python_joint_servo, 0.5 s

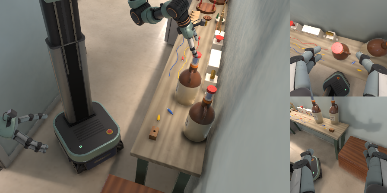R joints 6 40 70 102 -77 -6, 502 -341 278, 33 81 -49, 93 -36 4, 126, tips 0 -75 146, 12 74 147, -12 74 147. L joints 12 16 115 -13 -113 131, 488 408 375, 22 47 -85, 78 -61 -14, 89, tips 0 54 146, 12 -52 146, -12 -53 146. Torso joints 916. Base. Camera 1096 -391 1028, -52 45 -73, 59 81 8
right.servo_j([0.109, 0.699, 1.225, 1.788, -1.350, -0.101])
right.gripper.move(0.126)
right.move_thumb(0.000, -0.075, 0.146)
right.move_index(0.012, 0.074, 0.147)
right.move_middle(-0.012, 0.074, 0.147)
left.servo_j([0.216, 0.281, 2.011, -0.233, -1.968, 2.292])
left.gripper.move(0.089)
left.move_thumb(0.000, 0.054, 0.146)
left.move_index(0.012, -0.052, 0.146)
left.move_middle(-0.012, -0.053, 0.146)
torso.move(0.916)
base.move(0.000, 0.000, 0.000)

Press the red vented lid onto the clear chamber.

right.servo_j([0.110, 0.698, 1.224, 1.786, -1.351, -0.101])
left.servo_j([0.197, 0.047, 2.098, -0.573, -1.942, 2.129])
left.gripper.move(0.090)
left.move_thumb(0.000, 0.054, 0.145)
left.move_index(0.012, -0.053, 0.146)
left.move_middle(-0.012, -0.053, 0.147)
